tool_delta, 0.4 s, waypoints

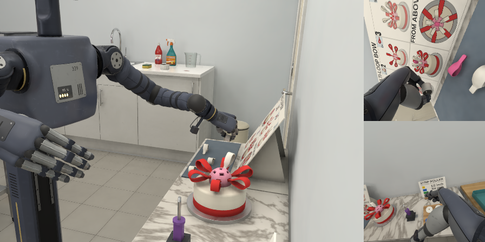R -205 225 546, 44 64 63, 82 0 -57, 96, tips 15 -12 123, 21 106 124, 4 106 125, -13 107 122, -28 104 102. L 208 451 1279, 28 74 61, -91 0 42, 1, tips 15 -34 124, 16 -56 126, 7 -44 70, -9 -40 62, -21 -40 56. Base. Camera 545, 1 29 96, 100 -2 0

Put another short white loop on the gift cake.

R501499500t500500500i500500500m500500500r500500500 L527504413534516543499t501495499i500503498m500500501r500500501l500500500 B500500500
